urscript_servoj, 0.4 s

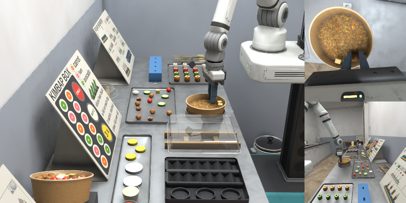R joints -51 38 117 1 24 38, 355 383 57, 0 1 -100, 20 -98 0, 19. Torso joints 539. Base. Camera 558 1808 664, 2 -92 -40, -100 -2 0
servoj([-0.8918, 0.6620, 2.0369, 0.0247, 0.4230, 0.6636])
rq_move(210)
set_torso([0.539])
set_base([0.000, 0.000, 0.0000])

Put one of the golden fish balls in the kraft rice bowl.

servoj([-0.8918, 0.6263, 2.0366, 0.0192, 0.4590, 0.6688])
rq_move(176)
